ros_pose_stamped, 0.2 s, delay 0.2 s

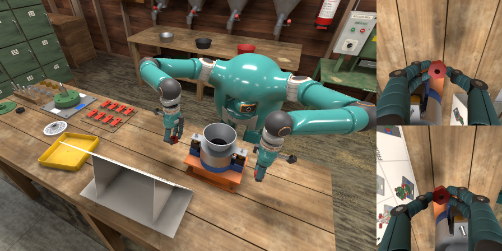R 542 -175 159, -2 -1 -100, -100 0 2, 24, tips 0 -19 144, 12 23 146, -12 22 146. L 547 172 141, 0 0 -100, 100 0 0, 24, tips 0 19 144, 12 -23 146, -12 -22 146. Base. Camera 1025 134 726, -68 -34 -66, -44 90 -1
right_pose: {position: {x: 0.5417, y: -0.1753, z: 0.1590}, orientation: {x: 0.708, y: -0.706, z: -0.003, w: 0.009}}
right_gripper: {position: 0.0243}
right_thumb: {thumb_x: 0.0000, thumb_y: -0.0190, thumb_z: 0.1441}
right_index: {index_x: 0.0115, index_y: 0.0226, index_z: 0.1459}
right_middle: {middle_x: -0.0115, middle_y: 0.0223, middle_z: 0.1458}
left_pose: {position: {x: 0.5474, y: 0.1719, z: 0.1411}, orientation: {x: -0.707, y: -0.707, z: 0.000, w: 0.003}}
left_gripper: {position: 0.0241}
left_thumb: {thumb_x: 0.0000, thumb_y: 0.0189, thumb_z: 0.1442}
left_index: {index_x: 0.0115, index_y: -0.0228, index_z: 0.1462}
left_middle: {middle_x: -0.0115, middle_y: -0.0219, middle_z: 0.1457}
base: {forward: 0.0000, left: 0.0000, turn_left: 0.000}

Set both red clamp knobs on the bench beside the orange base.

right_pose: {position: {x: 0.5640, y: -0.1752, z: 0.0727}, orientation: {x: 0.709, y: -0.705, z: -0.001, w: 0.009}}
right_gripper: {position: 0.0099}
right_thumb: {thumb_x: 0.0000, thumb_y: 0.0075, thumb_z: 0.1314}
right_index: {index_x: 0.0115, index_y: 0.0017, index_z: 0.1386}
right_middle: {middle_x: -0.0115, middle_y: 0.0003, middle_z: 0.1379}
left_pose: {position: {x: 0.5643, y: 0.1735, z: 0.0644}, orientation: {x: -0.706, y: -0.708, z: -0.001, w: 0.001}}
left_gripper: {position: 0.0092}
left_thumb: {thumb_x: 0.0000, thumb_y: -0.0074, thumb_z: 0.1306}
left_index: {index_x: 0.0115, index_y: -0.0009, index_z: 0.1373}
left_middle: {middle_x: -0.0115, middle_y: -0.0010, middle_z: 0.1378}
base: {forward: -0.0002, left: 0.0000, turn_left: 0.000}
